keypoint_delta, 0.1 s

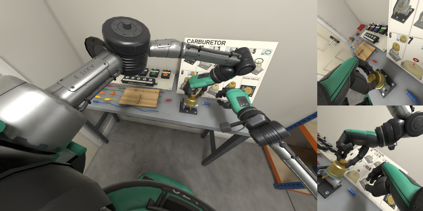R 267 362 335, -3 75 66, -5 -67 74, 8, tips 15 35 124, 21 58 125, 4 58 125, -12 59 122, -28 61 110. L 155 361 367, -2 100 1, 90 2 -44, 22, tips 15 -27 124, 24 -63 126, 6 -65 126, -10 -40 66, -21 -39 59. Base. Head 21 45. Camera 467, -3 77 64, 100 3 0

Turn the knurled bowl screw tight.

R500500500500503497500497503t500500500i500500500m500500500r500500500 L501499499478500500523501501t501488497i499505498m500506498r500500497l501500497 B500500500
